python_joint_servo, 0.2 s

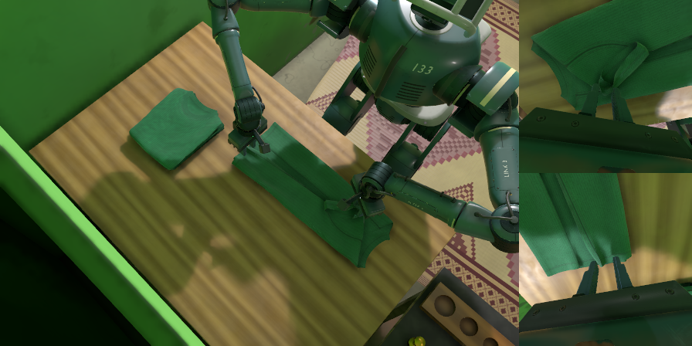R joints 94 48 -114 109 -94 70 -28, 422 -210 52, 0 0 -100, 100 -1 0, 28. L joints 95 43 -114 125 81 -71 54, 341 147 61, 0 0 -100, -49 -87 0, 23. Torso joints 363. Base. Camera 888 238 1304, -31 -27 -91, -69 72 3
right.servo_j([1.641, 0.838, -1.981, 1.909, -1.649, 1.219, -0.489])
right.gripper.move(0.028)
left.servo_j([1.651, 0.744, -1.986, 2.189, 1.408, -1.247, 0.948])
left.gripper.move(0.023)
torso.move(0.363)
base.move(0.000, 0.000, 0.000)

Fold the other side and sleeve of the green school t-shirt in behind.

right.servo_j([1.624, 0.824, -1.983, 1.884, -1.656, 1.207, -0.496])
left.servo_j([1.637, 0.751, -1.975, 2.172, 1.406, -1.252, 1.079])
